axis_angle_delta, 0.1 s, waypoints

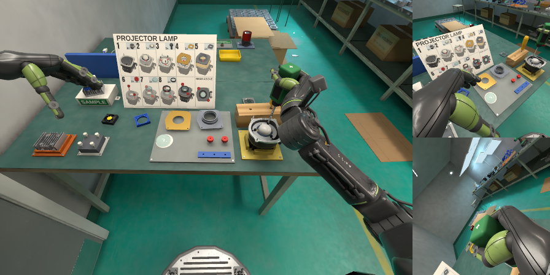R 571 -216 276, 91 42 1, 42 -91 -1, 9, tips 16 30 122, 20 59 124, 4 51 123, -13 55 121, -28 74 109. L 440 293 287, -21 -54 -82, -93 36 1, 96, tips 15 12 123, 21 -106 124, 4 -106 125, -13 -107 122, -28 -104 102. Base. Head -1 51. Camera 98 0 554, 63 -1 -78, -2 -100 0

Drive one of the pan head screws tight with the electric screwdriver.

right position: 0.0 0.0 -0.4; rotation: -0.07 0.72 -0.69 0.8; gripper: 0.0; thumb: 0.0 2.7 -1.0; index: -0.1 -1.6 -0.5; middle: 0.1 -0.4 -0.2; ring: 0.1 -0.4 -0.2; little: 0.1 -0.1 0.0
left position: 0.0 -0.1 0.1; rotation: 0.99 -0.08 0.07 0.7
base: 0.0 0.0 -0.1
head: -0.5 -0.1
